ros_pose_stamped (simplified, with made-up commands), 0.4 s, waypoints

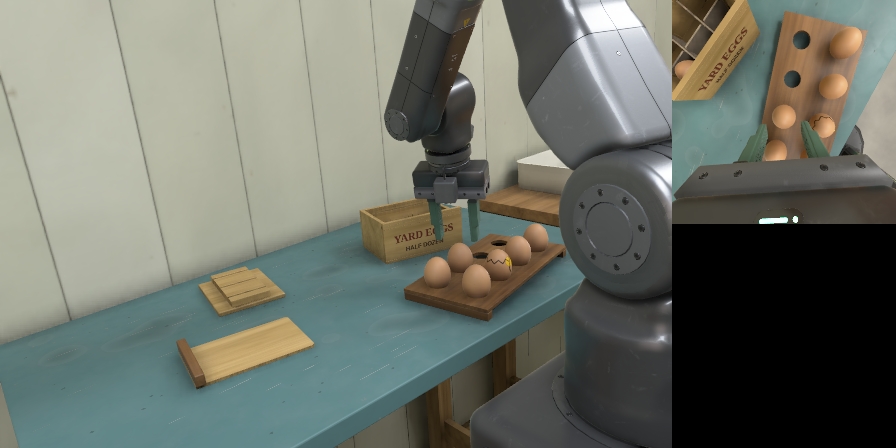R 460 -187 92, 10 -18 -98, -88 -48 0, 48. Base. Camera -143 460 405, 79 -53 -30, -59 -80 -11
pose: {position: {x: 0.4601, y: -0.1871, z: 0.0923}, orientation: {x: 0.857, y: -0.506, z: 0.087, w: 0.053}}
gripper: {position: 0.0476}
base: {forward: 0.0000, left: 0.0000, turn_left: 0.000}

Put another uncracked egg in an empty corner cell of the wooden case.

pose: {position: {x: 0.4606, y: -0.1864, z: 0.0585}, orientation: {x: 0.857, y: -0.506, z: 0.087, w: 0.052}}
base: {forward: 0.0001, left: 0.0005, turn_left: -0.001}
